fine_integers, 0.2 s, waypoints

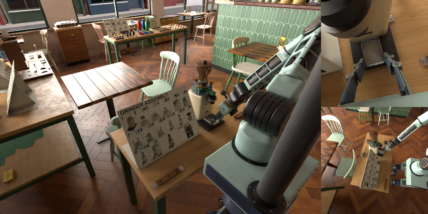R 377 -259 46, 43 0 -90, 0 -100 0, 57. Base. Camera -136 486 734, 68 -46 -57, -58 -82 -3
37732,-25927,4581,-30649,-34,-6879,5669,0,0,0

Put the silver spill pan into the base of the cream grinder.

37751,-25940,4583,-30643,-44,-6902,6690,-5,9,0
